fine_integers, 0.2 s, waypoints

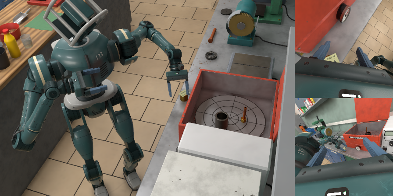R 284 12 362, 8 99 -8, 99 -8 -7, 110. L 257 404 73, 65 -24 -72, -36 -93 0, 78. Camera 1398 -199 1254, -69 26 -68, 42 90 -8
28363,1244,36179,-13552,-11715,-11816,11000,25652,40386,7317,27510,-5099,11078,7831

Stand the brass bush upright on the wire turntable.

28348,1247,36175,-13552,-11718,-11818,11000,25036,41844,6019,27711,-4467,11093,7831
